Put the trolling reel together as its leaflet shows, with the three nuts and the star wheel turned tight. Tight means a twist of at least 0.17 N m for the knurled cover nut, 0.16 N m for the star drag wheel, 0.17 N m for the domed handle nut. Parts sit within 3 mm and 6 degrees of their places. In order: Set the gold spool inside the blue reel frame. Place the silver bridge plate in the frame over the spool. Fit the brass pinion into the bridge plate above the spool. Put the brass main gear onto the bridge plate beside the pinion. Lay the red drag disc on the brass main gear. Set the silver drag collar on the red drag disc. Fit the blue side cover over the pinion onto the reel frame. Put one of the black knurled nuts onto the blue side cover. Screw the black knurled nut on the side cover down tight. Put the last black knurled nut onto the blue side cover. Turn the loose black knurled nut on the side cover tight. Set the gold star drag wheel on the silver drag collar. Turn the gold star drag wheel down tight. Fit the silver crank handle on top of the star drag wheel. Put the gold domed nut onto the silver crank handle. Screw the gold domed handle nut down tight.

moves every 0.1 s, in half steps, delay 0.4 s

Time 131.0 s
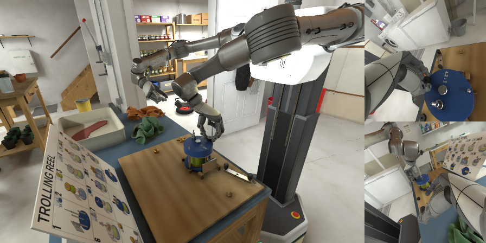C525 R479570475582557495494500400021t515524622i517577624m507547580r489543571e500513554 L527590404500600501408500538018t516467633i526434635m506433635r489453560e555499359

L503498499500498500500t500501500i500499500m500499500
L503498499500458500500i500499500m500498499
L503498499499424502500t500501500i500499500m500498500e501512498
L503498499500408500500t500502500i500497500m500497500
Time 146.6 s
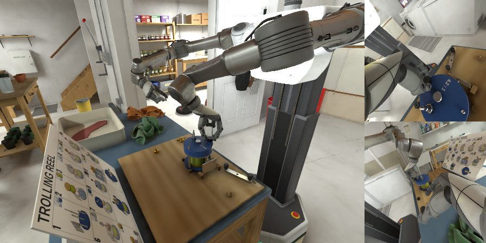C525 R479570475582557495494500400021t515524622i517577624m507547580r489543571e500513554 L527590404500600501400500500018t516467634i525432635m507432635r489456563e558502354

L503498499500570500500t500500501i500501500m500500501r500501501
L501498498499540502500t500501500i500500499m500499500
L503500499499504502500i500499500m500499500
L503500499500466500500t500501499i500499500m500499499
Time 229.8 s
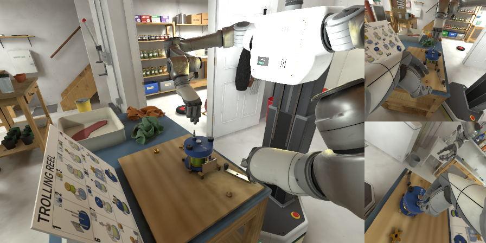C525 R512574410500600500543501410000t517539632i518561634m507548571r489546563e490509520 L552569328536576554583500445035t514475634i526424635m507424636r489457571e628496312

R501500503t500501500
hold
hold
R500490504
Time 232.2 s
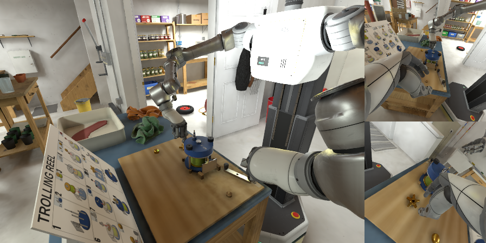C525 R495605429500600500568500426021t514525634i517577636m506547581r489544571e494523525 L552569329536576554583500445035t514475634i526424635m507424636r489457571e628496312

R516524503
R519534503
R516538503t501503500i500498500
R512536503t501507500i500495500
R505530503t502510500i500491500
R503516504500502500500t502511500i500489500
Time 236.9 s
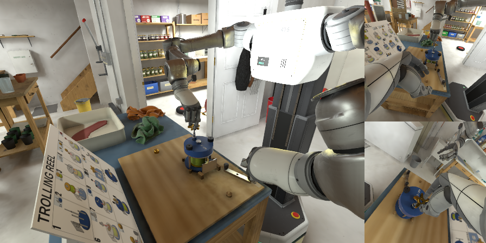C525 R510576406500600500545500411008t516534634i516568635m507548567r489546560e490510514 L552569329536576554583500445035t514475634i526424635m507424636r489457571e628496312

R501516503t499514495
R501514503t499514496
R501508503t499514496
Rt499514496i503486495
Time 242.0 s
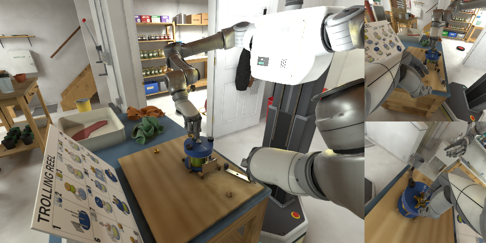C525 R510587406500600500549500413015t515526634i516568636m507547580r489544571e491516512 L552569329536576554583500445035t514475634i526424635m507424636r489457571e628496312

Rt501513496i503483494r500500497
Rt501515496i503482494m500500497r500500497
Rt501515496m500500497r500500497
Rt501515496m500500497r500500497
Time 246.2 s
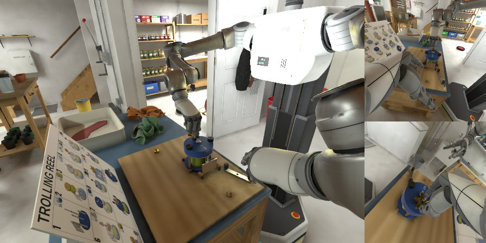C525 R511586406500600500550500413009t515532634i517565636m507549568r489546560e491516512 L552569329536576554583500445072t509510633i516390634m506453581r489457571e628496312

R501454503t500515496 L494490522495508515500t502491500i500510500
R501468503501502498500t500515496 L490488524493510519500t502490500i500511500
R498486504503504495500t500515496e498488495 L489488528493512523500t502489500i500511500
R498494504503508490500t500516496 L487488531492514525500t502490500i500505500
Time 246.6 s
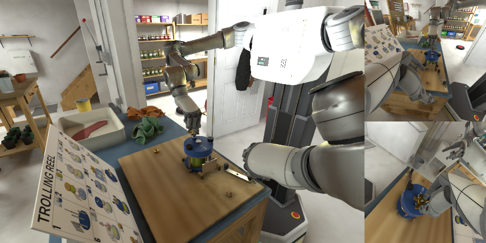C525 R510582406500600500550500413009t515531634i517564635m507549568r489546560e491513512 L551569330533579551581503442051t511497634i516405635m506453581r489457571e629496312

R496492503503510488500t500516496 L488486534491514527500t501492500i500505500
R496490505504512487500t500516496i503484494 L486484538490516529500t499503500i500502500
R495490506506514483500t500516495 L485486539490516529500t499498500i500509499m500500498r500500499e498498499
R492490507507516481500t500516495 L485486539491516531500t500501500i500502500m500499500r500500501e500496500
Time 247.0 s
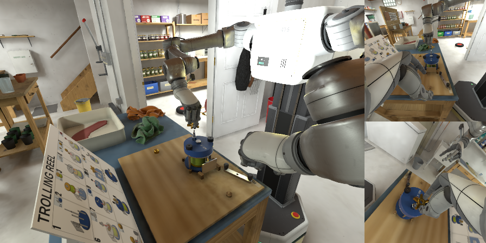C525 R510575406502600501549500413009t515530634i517564636m507549568r489546560e490509513 L548567335525586545575512435033t513485634i516418635m506453581r489457571e631495311

R490490506509520478500t500516495 L485488539491516531500t501495500
R488490507510522476500t500516496 L485490539490516531500t500497500i500501500r500500501
R487488509510522476500t500516496 L483488539490516531500t500492499i500508499m500500498r500500498
R488488510510522474500t500516496 L482488540491518531500t500498500i499499500m501500500r500500499
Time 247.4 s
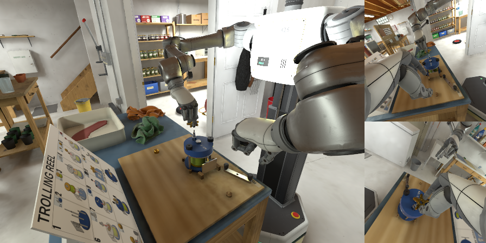C525 R509574406513599504540498408009t515530634i518563636m507549568r489546560e490508513 L544565342511593536564522426027t513481634i517423635m506454580r489457571e633493311

R488488510510524474500t500516495 L484492541491518531500m500500501
R486490511510524474500t500516495 L484492541490516531500r500500501
R486490511510522474500t500516495 L484492541490516531500i500498500
R488490512509522473500t500516496e501504507 L484494541491518531500e490508497
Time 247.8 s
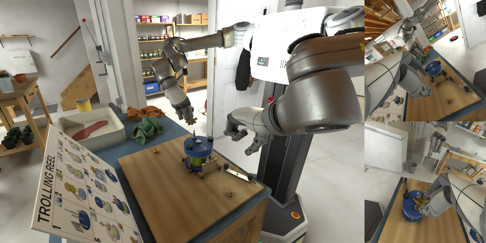C525 R507572408531595507525499403009t515530634i518563636m507549568r489546560e490509514 L540563350492595529548529417021t514476634i517426635m506453580r489457571e634493311

R488492512509524473500t500516496 L483494539491518531500e487508500
R485494513510524474500t500516496 L482494540490516531500e489516499
R487494514510522474500t501516496 L482496540490516531500e488524501
R487494514510522474500t501516496 L482496540490516531500e489524499
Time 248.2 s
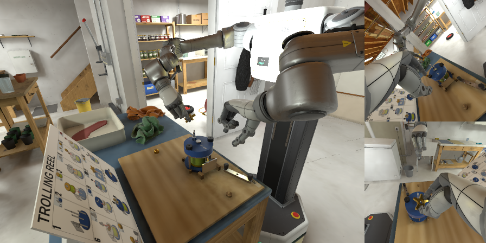C525 R505569409551586507508504400009t515530634i518563636m507549568r489546560e490510516 L535561358474593524529531409021t514476634i516423635m507453581r489457571e635495311

R487494514510522474500t501516496 L482498540490516531500e483526503
R487494514510524474500t501516496 L482498540491518531500e484524501
R487494514509524473500t501516496 L482498540491518531500
R488498516509522473500t501516496 L482502542490516531500
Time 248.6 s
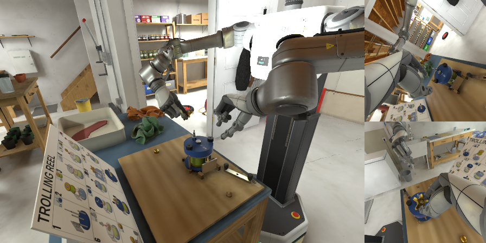C525 R503567411568573502492511401009t515530634i518563635m507549568r489546560e491511519 L530560366455587522509529405022t514476634i516423635m506453581r489457571e633498311

R485496517510522474500t501516496 L481500540490516531500
R487498518510524474500t501516496 L480500541491516531500
R488496516510524474500t501516496 L479502539491516531500
R488496516510522474500t501516496 L480504541490518531500
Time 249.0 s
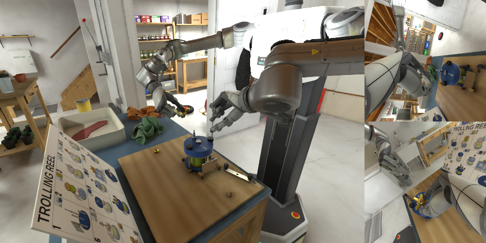C525 R500566414581558494477522405009t515530634i518563635m507549568r489546560e491512523 L525560375439576523490522403022t514476634i516423635m506453581r489457571e630502312

R488498516510522474500t501516496 L480502541489518532500e471530508
R488500516509522473500t501516496 L480504541490516531500
R487500518509522473500t501516496 L480504541490516531500
R486498520510524474500t501516496e503498517 L480506541491516531500
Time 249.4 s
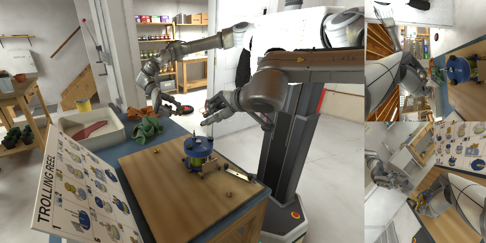C525 R497565416589541483467535412009t515530634i518563635m507549568r489546560e492514527 L520560383426562527474511404022t514476634i516423635m506453581r489457571e627509313

R489498519510524474500t501516496 L478506540491516531500
R489500517510522476500t502516496 L478506540490516531500
R489502517509520478500t502516496e508520520 L476506540490516531500
R490500515508516479500t502516496e509520518 L477506538490516531500
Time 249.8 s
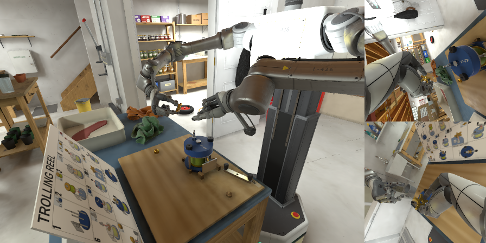C525 R493564420592522467461550423009t515530634i518563635m507549568r489546560e493514534 L514560394416543534460493409022t514476634i516423635m506453581r489457571e620519315

R493500514506514483500t502516496 L480508537490514529500
R493498510505512485500t502516496 L482508533492514525500
R496500507505510489500t502516496e505510509 L483506530492512521500e471526519
R497498505504508493500e505514507 L485504526493510519500e474520516
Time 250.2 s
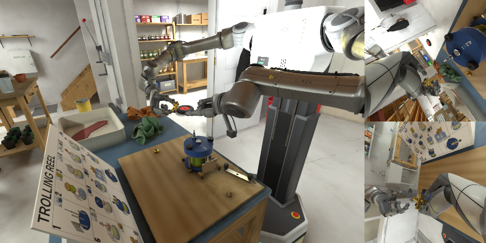C525 R491564422589510455459561432009t515530634i518563635m507549568r489546560e495515538 L509561402413528541453479415022t514476634i516423635m506453581r489457571e615526318

R500498504503506495500 L487504522494508517500e479522516
L490504520496508513500e481520515
L494502517497506512500
L495500511498504508500
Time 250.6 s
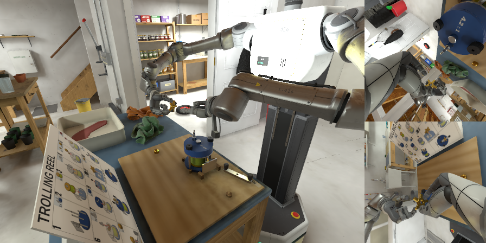C525 R489564424585502447461569439009t515530634i518563635m507549568r489546560e496516541 L504563409414514549449464422022t514476634i516423635m506453581r489457571e610533323

L498500508497502505500
L500500504
hold
hold
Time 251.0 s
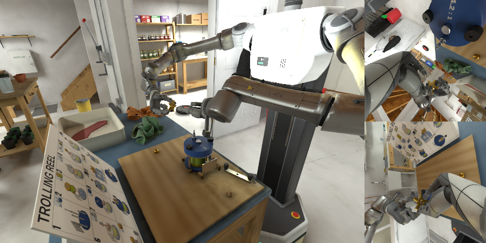C525 R488564425583500445461571441009t515530634i518563635m507549568r489546560e496517543 L501563414416506554449455426022t514476634i516423635m506453581r489457571e606537325

hold
hold
L503498499
hold
hold
R503498499
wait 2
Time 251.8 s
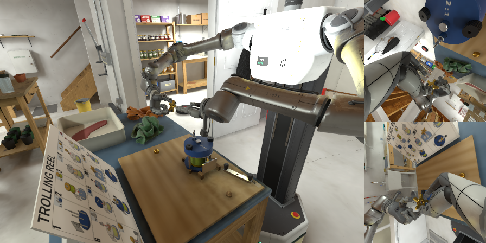C525 R488564425583500445461571441009t515530634i518563635m507549568r489546560e496517543 L501564415417505555450453427022t514476634i516423635m506453581r489457571e605537326

L497500505499500506500
L488500510499498511500
L481500515499498511500
L475500519500498509500
L473500518
Ri502485495 L478498518
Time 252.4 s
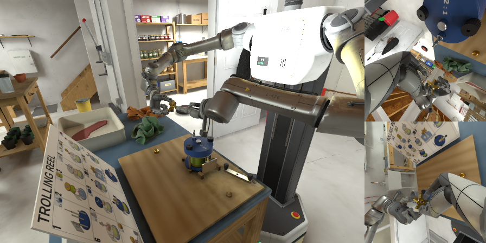C525 R488564424583500445461571441009t515530634i518563635m507549568r489546560e496517542 L500564415416502555451452427022t514476634i516423635m506453581r489457571e605538327

L483496512
L489496508e483496507
L496498505
R504498500
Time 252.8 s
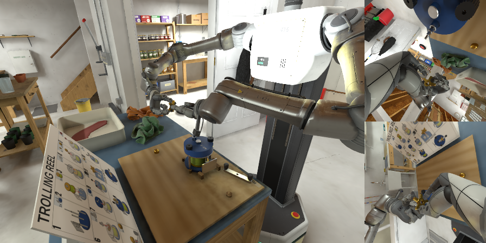C525 R488564424583500445461571441009t515530634i518563635m507549568r489546560e496517542 L494564419416498554454449427022t514476634i516423635m506453581r489457571e601541330

hold
Lt500498500i500501500
Lt501495500i500505500
Lt501492500i500508500
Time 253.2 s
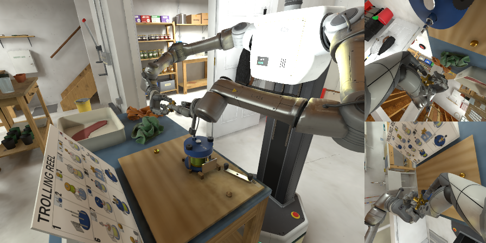C525 R488564424583500445461571441009t515531634i517564636m507549568r489546560e496517542 L491564421416498554454449427022t514476634i516423635m506453581r489457571e598541332

Lt502490500i500510500
Lt501496500i500506500
Lt500496499i500505499m500500499r500500499
Lt501491497i502510497m500500496r500500497
Lt501485495i502514495
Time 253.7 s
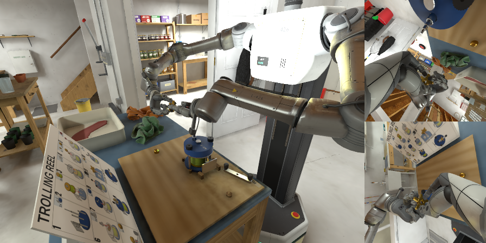C525 R488564424583500445461571441009t515531634i517564636m507549568r489546560e496517542 L491564421416498554454449427015t515471634i517427635m506453581r489457571e598541332

Lt500491497i501509497m500500497r500500497
Lt500493498i501507498m500500497r500500497
Lt500495499i501505499m500500497r500500497
Lt500495499i501504499m500500497r500500497
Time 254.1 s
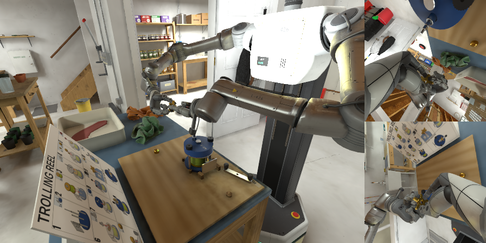C525 R488564424583500445461571441009t515531634i517564636m507549568r489546560e496517542 L491564421416498554454449427009t516467634i517431635m507453579r489457570e598541332

Lt500495499m500500497r500499497
Lt500495499m500500497
Lt500494499i500506499m500500497r500499498
Rt503512497i502488496
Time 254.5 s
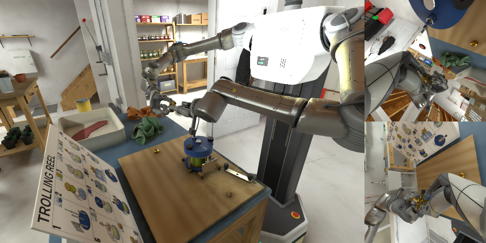C525 R489564424583500445461571441009t515531634i517564636m507549568r489546560e496517542 L491564421416498554454449427009t516467634i517432635m507452575r489457566e598541332

Rt501504499i500496499 Lt500494499m500499498r500499499
Rt500499500i500501500 Lt500493499i501507498
hold
Rt500499500 Lt500493498
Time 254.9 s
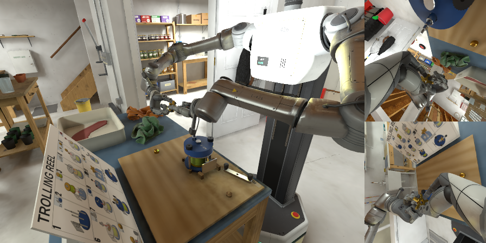C525 R488564424583500445461571441009t515531634i517564636m507549568r489546560e496517542 L491564421416498554454449427009t516467634i516431635m507452571r489456563e598541332

Rt500499500i500501500 Lt500492498
Rt500497500i500503500
Rt499493500i499508499m500499503r500499503 Lt500493498
Rt499491500i499512499m500497505r500499506 Lt500493498
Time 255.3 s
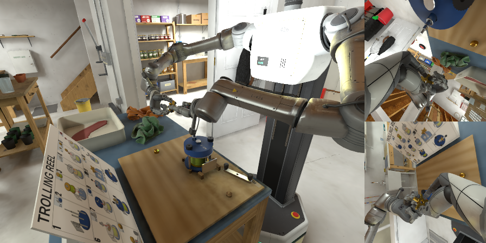C525 R488564425583500445461571441012t515529634i517566636m507549568r489546560e496517542 L491564421416498554454449427009t516467634i516432635m507451569r489455562e598541332

Rt499495500i499508499m500499508r500499507 Lt500493498
Rt500499500i499503500m500500507r500499506 Lt500493498
Rt501503500i500499500m499501506r500499505 Lt500493498
Rt501504500m499500504r500499504 Lt500493498
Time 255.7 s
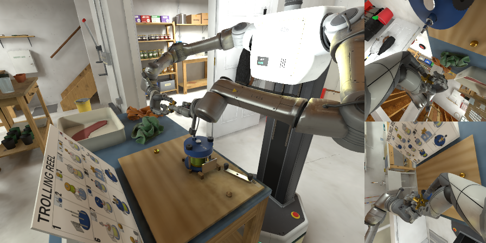C525 R488564424583500445461571441016t515526634i517569636m507548568r489546561e496517542 L491564421416498554454449427009t516467634i516432635m507451569r489455562e598541332

Lt500493498i501507498
Rm500500502 Lt500493498
Rt500501500 Lt500493498
Lt500493498
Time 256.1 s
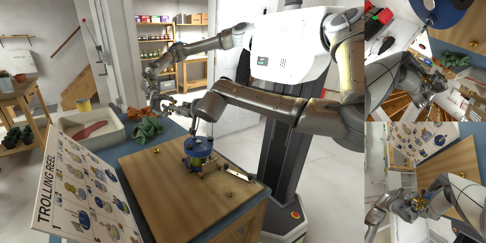C525 R488564424583500445461571441023t514523634i516577635m507547578r489544570e496517542 L491564421416498554454449427009t516467634i516432635m507451569r489455562e598541332

Lt500493498
Lt500493499
R499498502 Lt499493499
R496498505 Lt499493498
R488498510 Lt500492498
R481498515 Lt500492498
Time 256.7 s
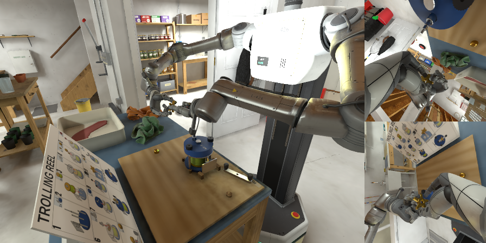C525 R488564424583500445461571441020t514525634i517577635m507547580r489544571e496517542 L491564421416498554454449427009t516467634i516432635m507451569r489455562e598541332

R473498518 Lt499493498
R470498521t500499500 Lt499493498
R480496515499500502500 L505496498499498497500t499493498
R492496507497498505500 L511496496497498492500t499493498
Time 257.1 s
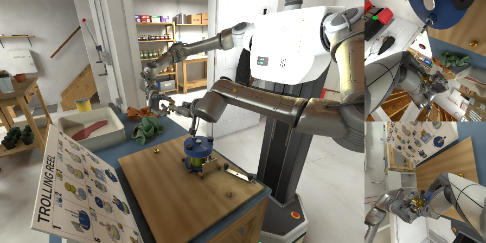C525 R486564426583500445461571441020t514525634i517577635m507547580r489544571e496517543 L491564421416498554454449427009t516467634i516432635m507451569r489455562e598541332

R495496506496496507500 L517494493497498488500t499493498
R494494508497498512500 L519494489494496484500t499493498
R490494511495498515500 L522496486494494477500t499493498
R489494514494496517500 L527492486491492473500t499493498
